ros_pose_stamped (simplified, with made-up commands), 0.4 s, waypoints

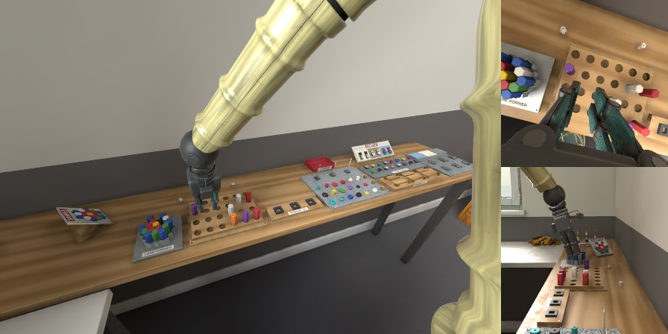R 600 34 104, 30 5 -95, 14 -99 -1, 26. Camera 138 -16 512, 83 -16 -53, -19 -98 0
pose: {position: {x: 0.5999, y: 0.0337, z: 0.1038}, orientation: {x: -0.986, y: -0.070, z: -0.153, w: 0.015}}
gripper: {position: 0.0264}

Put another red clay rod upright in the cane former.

pose: {position: {x: 0.6058, y: -0.1222, z: 0.0951}, orientation: {x: -0.986, y: -0.070, z: -0.151, w: 0.011}}
